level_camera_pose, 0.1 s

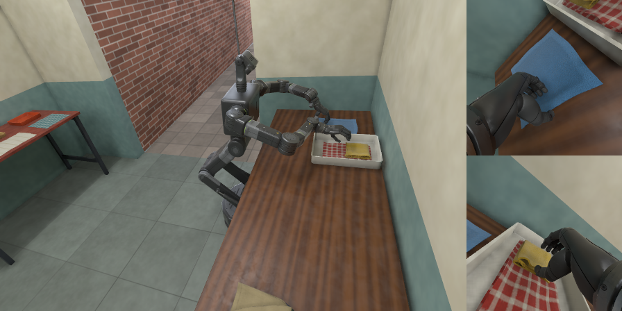R 554 896 1300, 54 83 -13, 79 -56 -25, 42, tips 15 19 124, 21 75 125, 4 76 125, -13 76 121, -28 78 110. L 505 943 1610, -12 99 9, -94 -14 31, 43, tips 15 -18 124, 21 -76 125, 4 -76 125, -12 -76 122, -28 -79 109. Base. Camera 986, -8 58 81, 99 13 0
R639724575554583487579444475042t500500500i500500500m500500500r500500500l500500500 L626736652488599509406486531043t500500500i500500500m500500500r500500500l500500500 B500500500

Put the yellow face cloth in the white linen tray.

R635720573543589489585455473043t500499500l500501500
